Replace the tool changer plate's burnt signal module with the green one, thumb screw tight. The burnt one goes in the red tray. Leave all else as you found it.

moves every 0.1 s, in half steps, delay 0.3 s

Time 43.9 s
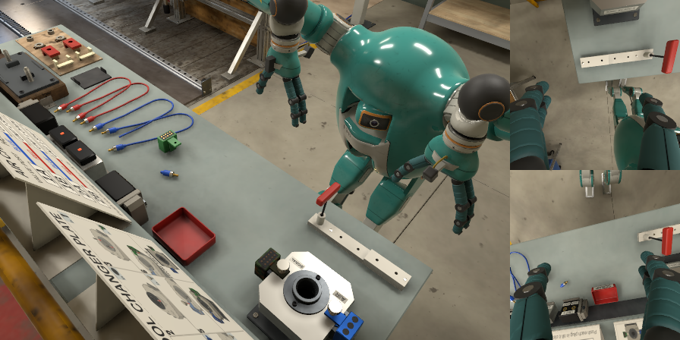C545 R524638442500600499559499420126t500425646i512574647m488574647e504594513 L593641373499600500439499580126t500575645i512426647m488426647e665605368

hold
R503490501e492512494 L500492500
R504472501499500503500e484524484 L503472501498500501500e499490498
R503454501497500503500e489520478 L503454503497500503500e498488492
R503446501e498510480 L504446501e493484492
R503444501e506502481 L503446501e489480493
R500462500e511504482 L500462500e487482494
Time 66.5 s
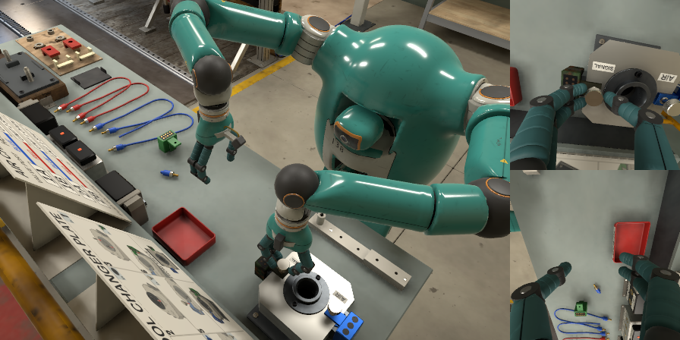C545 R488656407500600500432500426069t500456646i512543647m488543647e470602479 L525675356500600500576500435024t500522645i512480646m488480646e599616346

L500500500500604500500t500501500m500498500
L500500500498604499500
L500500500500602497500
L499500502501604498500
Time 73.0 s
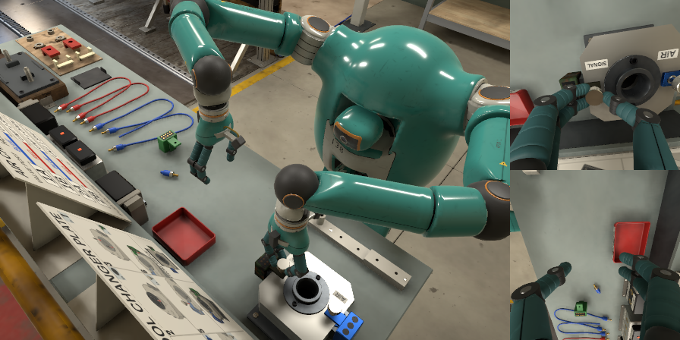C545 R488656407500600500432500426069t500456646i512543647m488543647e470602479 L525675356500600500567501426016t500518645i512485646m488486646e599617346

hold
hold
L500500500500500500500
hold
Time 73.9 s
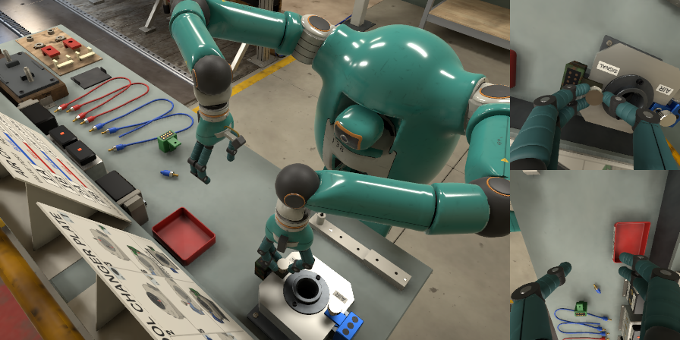C545 R488656407500600500432500426069t500456646i512543647m488543647e471602479 L525674356499600500590501457016t500518645i512485646m488486646e600615346

L502500501500516500500t500502500i500499500m500498500
L502500501500550500500t500503500i500498500m500497500
L502502501501584498500t500503500i500497500m500497500
L500500500500600497500t500503500i500497500m500497500
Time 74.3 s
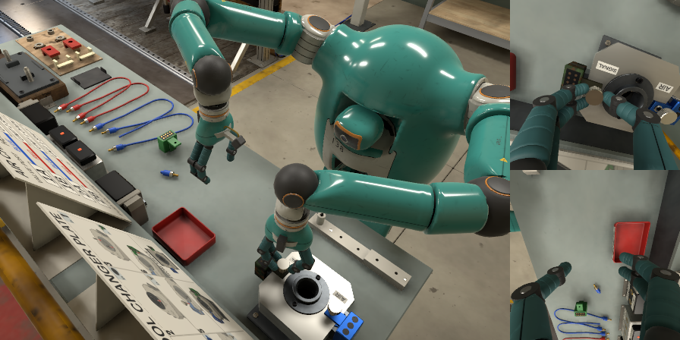C545 R488656407500600500432500426069t500456646i512543647m488543647e471602479 L525674356500600500589500454019t500520645i512483647m488484647e599615346

L500500500500604497500t500500499
L500500500500604500500i500498500m500498500
L500500500500604500500t500501500i500498500m500497500
L500498500501604498500i500498500
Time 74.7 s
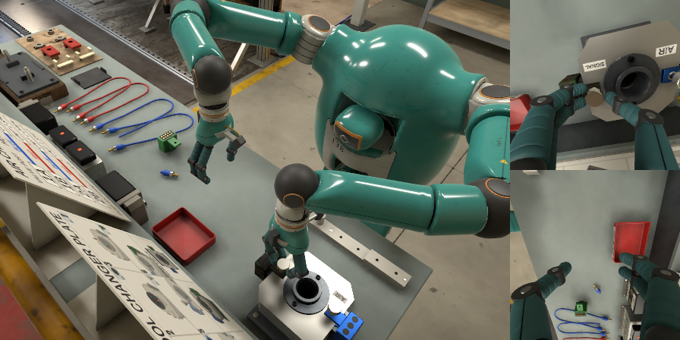C545 R488656407500600500432500426069t500456646i512543647m488543647e471602479 L525675356500600500546500411026t500523645i512480647m488480647e599616346

L500500500501604498500
L500500500501604498500
L500500500498604499500
L500500500500604500500
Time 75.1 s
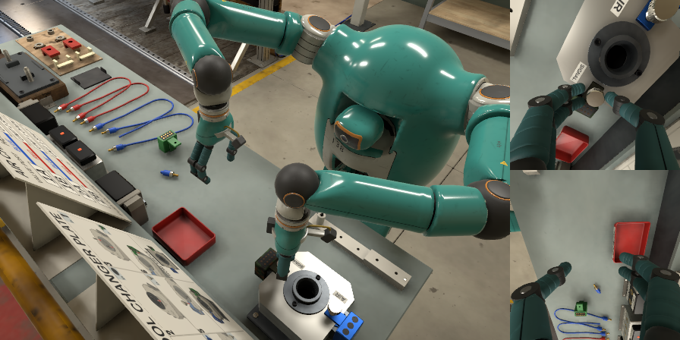C545 R488656407500600500432500426069t500456646i512543647m488543647e471602479 L525674356500600500470500405029t500523645i512478647m488477647e599617346

L500502500501604498500
L498500499500602497500
L500500500500602497500
L500498500501604498500
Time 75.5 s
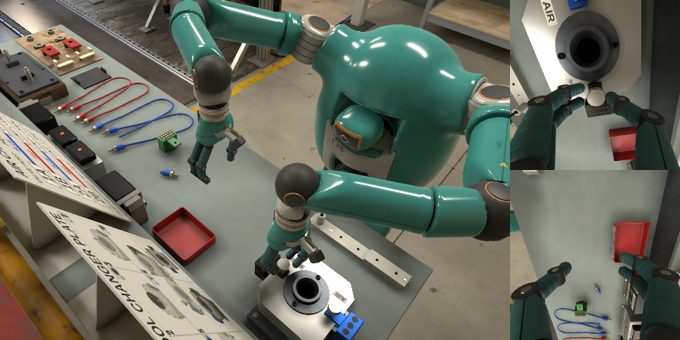C545 R488656407500600500432500426069t500456646i512543647m488543647e471602479 L525674356500600500412500453029t500524645i512477647m488477647e600618346

L500500500501606498500
L500500500500606500500
L500500500500604500500
L500500500501604498500
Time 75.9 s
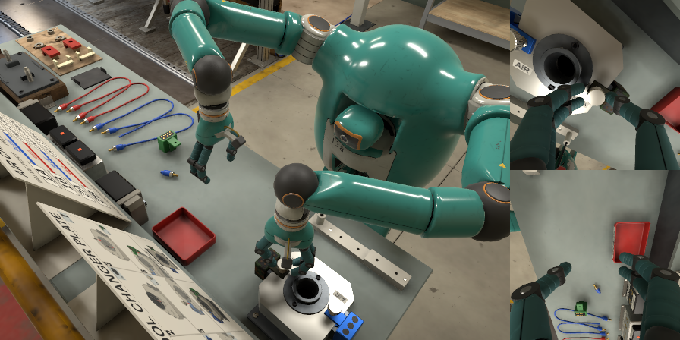C545 R488656407500600500432500426069t500456646i512543647m488543647e471602479 L525674356500600500404500528029t500524645i512477647m488477647e599618346

L500500500501604498500
L499500502501604498500
L500500500501602498500
L500500500501602498500
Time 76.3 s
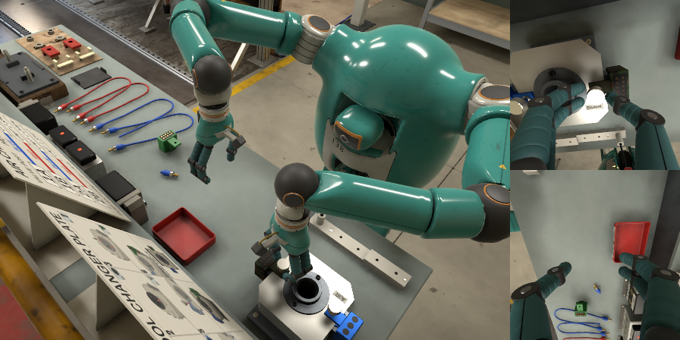C545 R488656407500600500432500426069t500456646i512543647m488543647e471602479 L525674356500600500451500587029t500524645i512477647m488477647e599619346

L500500500501604498500
L500500500500604500500
L500502500500604500500
L500500500501604498500
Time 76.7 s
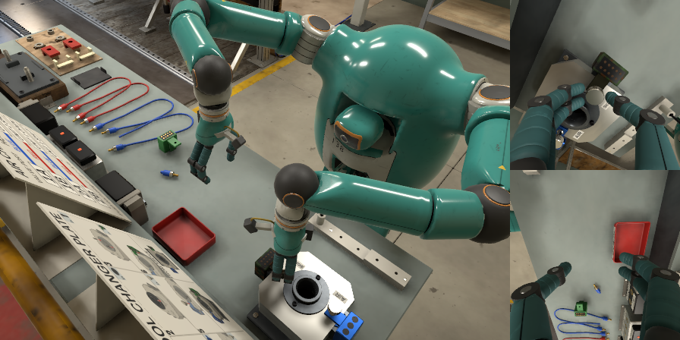C545 R488656407500600500432500426069t500456646i512543647m488543647e471602479 L525674356500600500526500597029t500524645i512477647m488477647e599619346

L500500500500596497500
L500500500498560499500
L500500500500522500500
hold
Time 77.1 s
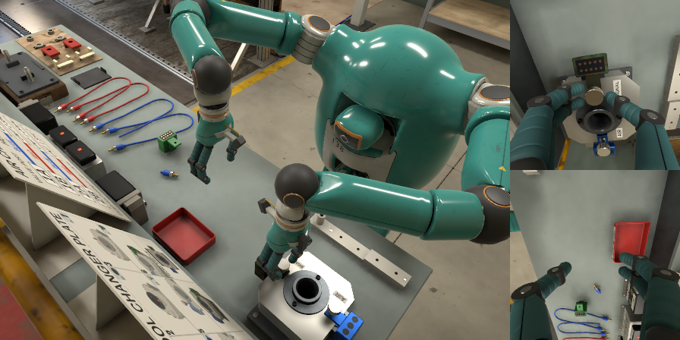C545 R488656407500600500432500426069t500456646i512543647m488543647e471602479 L525674356500600500586500551029t500524645i512477647m488477647e599620346

hold
Lt500497501i500505500m500505500
Lt500496501i500506500
L500500500500498500500t500496500i500506500m500505500
Lt500495500i500506500m500505500
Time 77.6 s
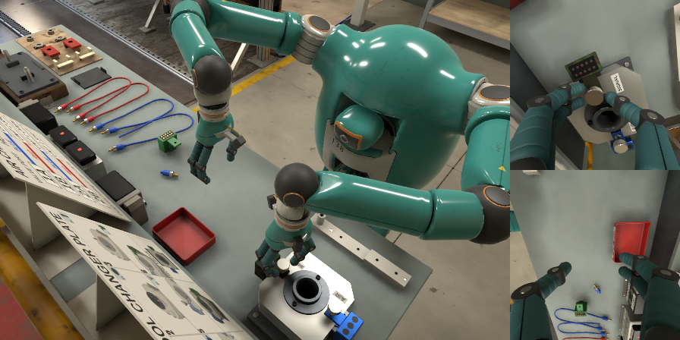C545 R488656407500600500432500426069t500456646i512543647m488543647e471602479 L525674356500600500594500535029t500524645i512477647m488477647e599620346

L500500500500498500500t500499500i500501500m500505500
L500500500500498500500m500506500
L500502500500494500500t500491497i500508497m500506498
L500502500500490500500t500482493i500515495m500511495
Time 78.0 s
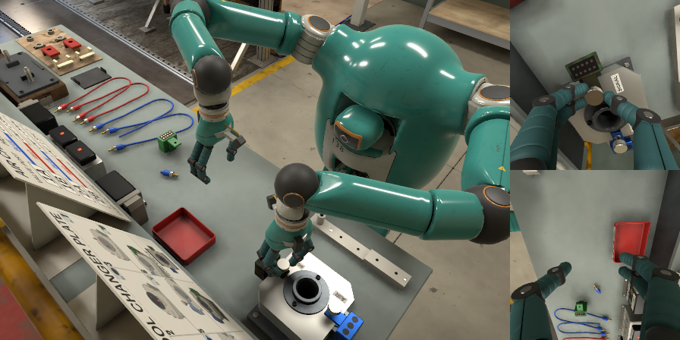C545 R488656407500600500432500426069t500456646i512543647m488543647e471602479 L525674356500600500593500536020t500520646i512483647m488483647e599620346

L500500500500478500500t500482492i500515494m500512494
L500500500500460500500t500482493i500514495m500512495
L500500500500432500500
L500500500499406502500
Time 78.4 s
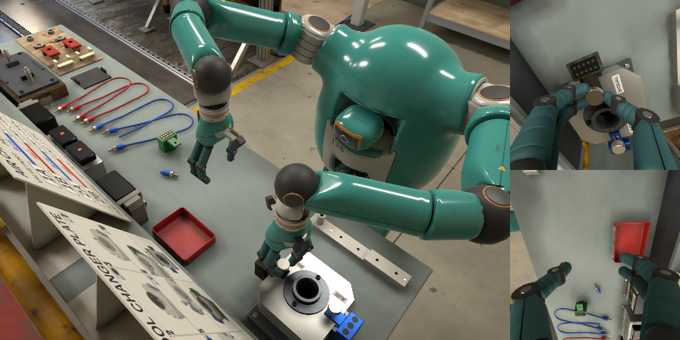C545 R488656407500600500432500426069t500456646i512543647m488543647e471602479 L525674356500600500592500540017t500519646i512484647m488485647e599620346

L500500500499394502500
L500500500499390502500t500482492i500515494m500513495
L501500498499390502500t500483493i500514495m500512495
L501500498499390502500t500482492i500515494m500513495
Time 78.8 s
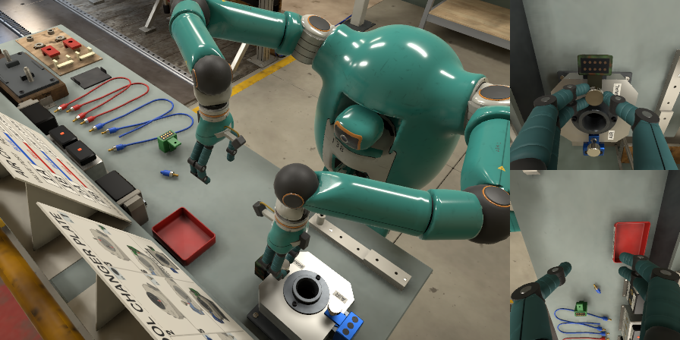C545 R488656407500600500432500426069t500456646i512543647m488543647e471602479 L525675356500600500563500578016t500518645i512484647m488485646e599620346

L501500498499390502500t500483493i500514495m500512495
L501500498499392502500t500481492i500516494m500514495
L501500498500390503500t500478490i500517493m500516493
L501500498500390503500t500476489i500519492m500517493e503490500
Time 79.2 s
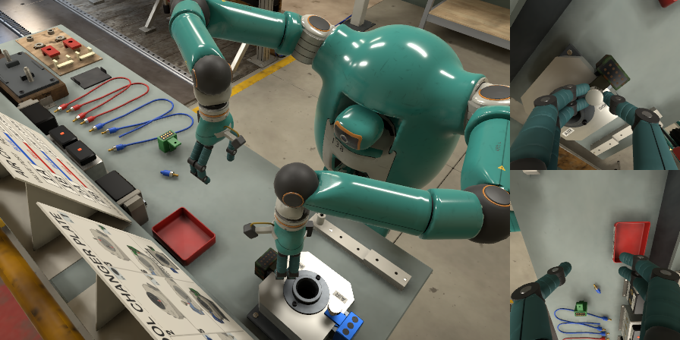C545 R488656407500600500432500426069t500456646i512543647m488543647e471602479 L525674357500600500487500599016t500518645i512484647m488485646e599620346

L501500498500392500500
L501500498500390500500
L501500498499390502500
L504500498499390502500
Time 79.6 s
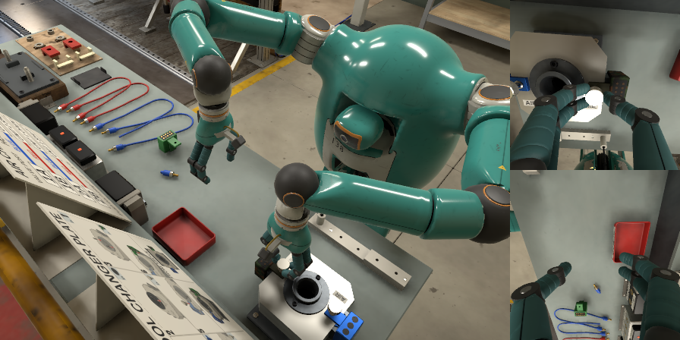C545 R488656407500600500432500426069t500456646i512543647m488543647e471602479 L525674357499600500419499559016t500518645i512485647m488485646e599619346

L503500500500392500500
L503500500500392500500
L503500500499390502500
L503500500499390502500
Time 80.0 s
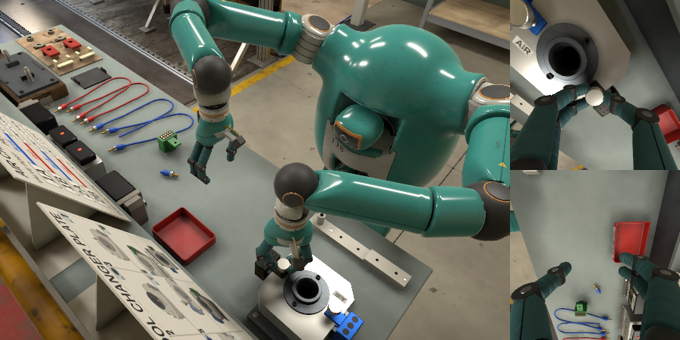C545 R488656407500600500432500426069t500456646i512543647m488543647e471602479 L525674356499600500402499481016t500518645i512485647m488485646e599618346

L503500500500390500500
L503500500500392500500
L503500500499390502500
L503500500499392502500
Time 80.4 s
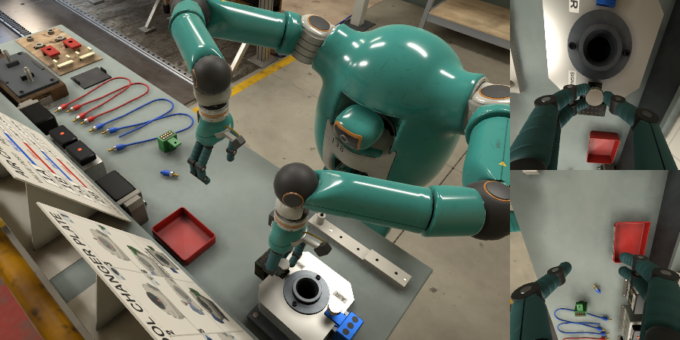C545 R488656407500600500432500426069t500456646i512543647m488543647e471602479 L524674356500600500446500416016t500518645i512485647m488485646e599617346

L503500500499392502500
L502500501500390503500
L502500501500392503500
L502500501500398500500e500490500
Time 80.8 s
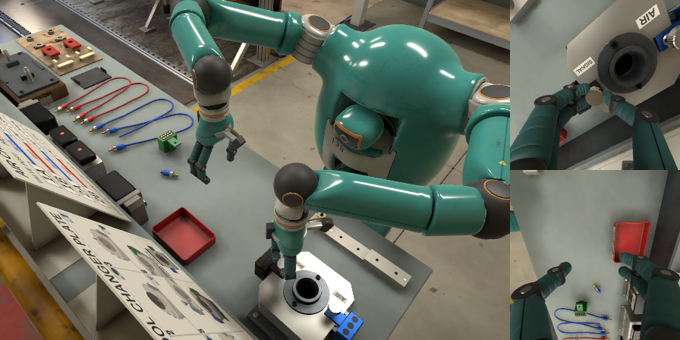C545 R488656407500600500432500426069t500456646i512543647m488543647e471602479 L525674356500600500523500403016t500518645i512485647m488485646e599617346

L502500501500436500500
L502500501500476500500
L502500501500496500500
hold
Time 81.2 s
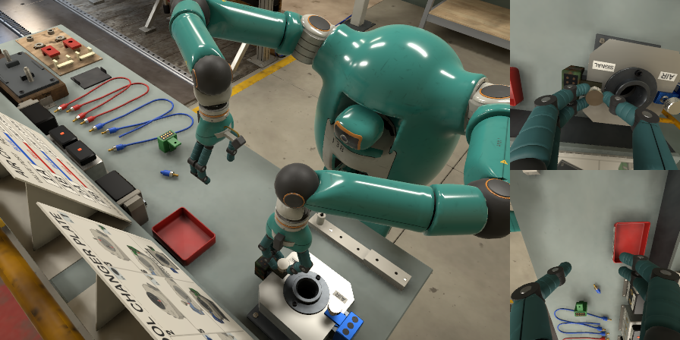C545 R488656407500600500432500426069t500456646i512543647m488543647e471602479 L525674356500600500585500448016t500518645i512485647m488485646e599616346

Lt500482492i500514495m500513495
Lt500494498i500505499m500505499
L502500501500504500500t500501500i500499500m500499500
L502500501500508500500t500502500i500498500m500498500
L502500501501516498500t500503500i500497500m500497500
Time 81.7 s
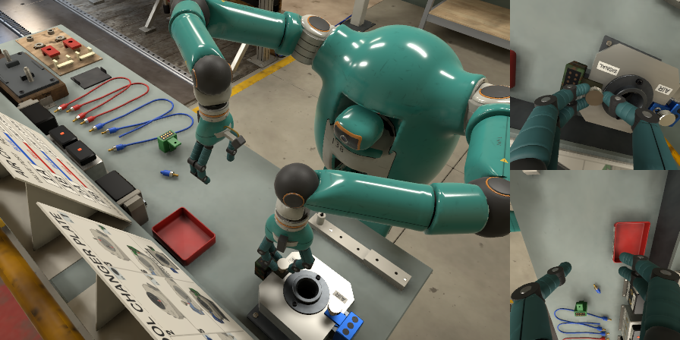C545 R488656407500600500432500426069t500456646i512543647m488543647e471602479 L525674356500600500591500457016t500518645i512485647m488485646e599615346

L500500500501552498500t500504500i500497500m500496500
L500500500501592498500t500504500i500494500m500494500
L500500500498610499500t500502500i500496500
L500500500498612499500m500497500
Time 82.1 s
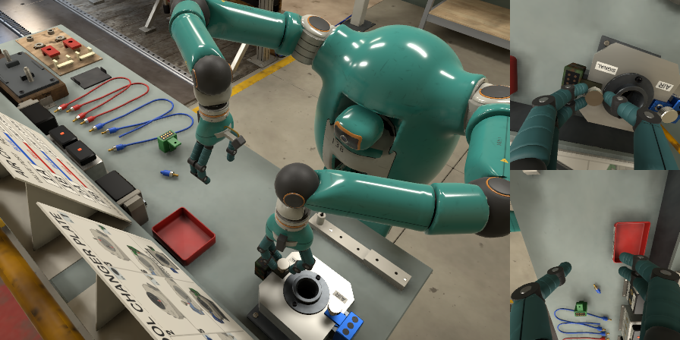C545 R488656407500600500432500426069t500456646i512543647m488543647e471602479 L525674356500600500585500448023t500521646i512481647m488481647e600615346

L500500500501612498500
L498500499501610498500
L498500499501612498500
L500500500500614500500
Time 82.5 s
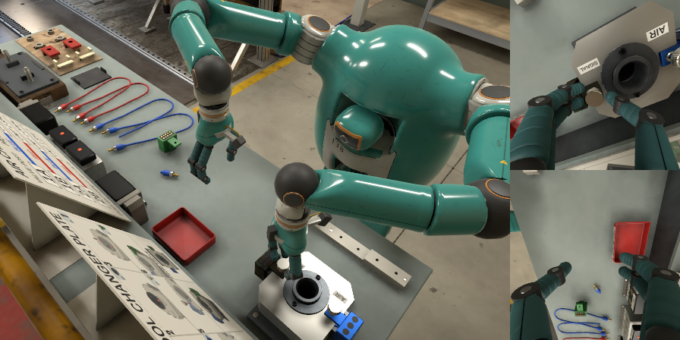C545 R488656407500600500432500426069t500456646i512543647m488543647e471602479 L525674356500600500522500403030t500524646i512477647m488476647e599616346

L500500500500612500500
L500500500501612498500
L500500500500612497500
L500500500500612497500
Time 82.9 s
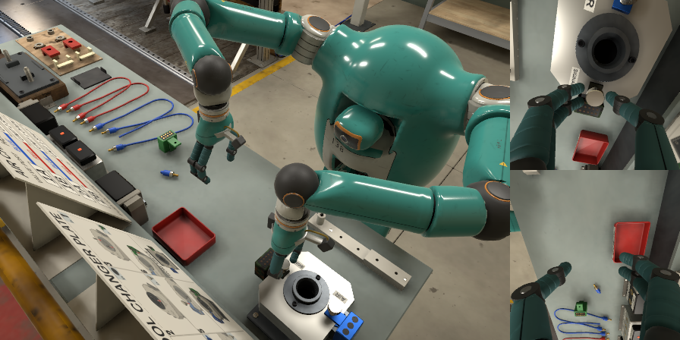C545 R488656407500600500432500426069t500456646i512543647m488543647e471602479 L525674356500600500443500418030t500524646i512477647m488476647e599617346

L499500502501612498500
L499500502501610498500
L500500500500612500500
L500500500500612500500
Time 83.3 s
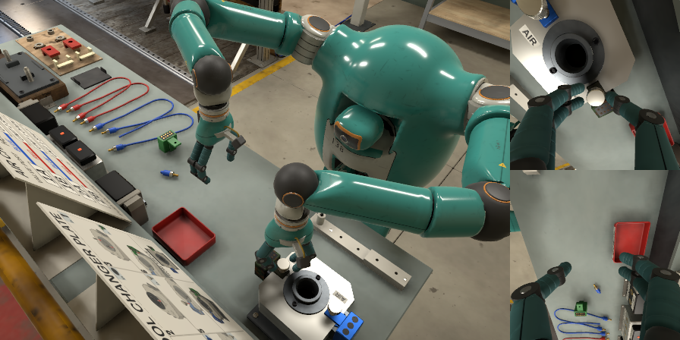C545 R488656407500600500432500426069t500456646i512543647m488543647e471602479 L525674356500600500401500488030t500524646i512477647m488476647e599618346

L500500500501612498500
L500500500501612498500
L500500500501612498500
L500500500501612498500
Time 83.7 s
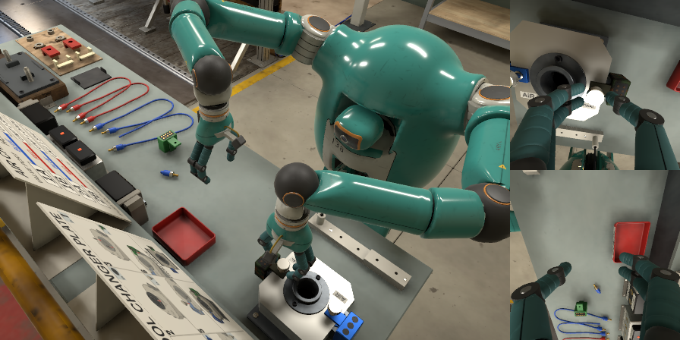C545 R488656407500600500432500426069t500456646i512543647m488543647e471602479 L525674356500600500424500565030t500524646i512477647m488476647e599619346

L500500500501612498500
L500500500500612500500
L500500500500612500500
L500500500500612497500
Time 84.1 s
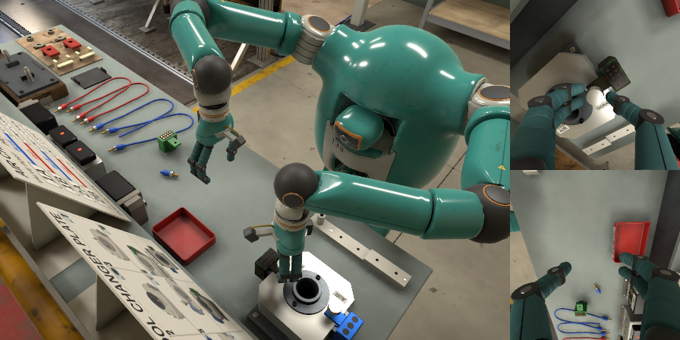C545 R488656407500600500432500426069t500456646i512543647m488543647e471602479 L525674356500600500497500600030t500524646i512477647m488476647e599619346

L500500500500610497500
L500500500501604498500
L502502501501566498500
L500502500500524500500
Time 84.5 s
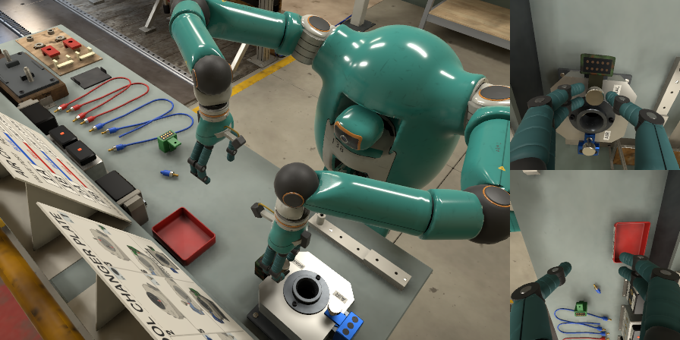C545 R488656407500600500432500426069t500456646i512543647m488543647e471602479 L525674356500600500572500569030t500524646i512477647m488476647e599620346

L500500500
hold
Lt500495500i500506500m500505500
Lm500506500
